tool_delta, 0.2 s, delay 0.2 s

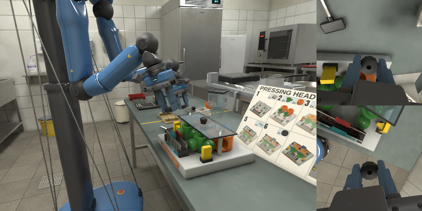R 33 185 609, 31 95 -10, 78 -31 -55, 31. L 126 282 957, 25 96 -10, 93 -21 31, 31. Base. Camera 1208, -1 28 96, 100 3 0

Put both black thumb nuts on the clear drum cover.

R518519524503501464490 L434496482512512474490 B500500500
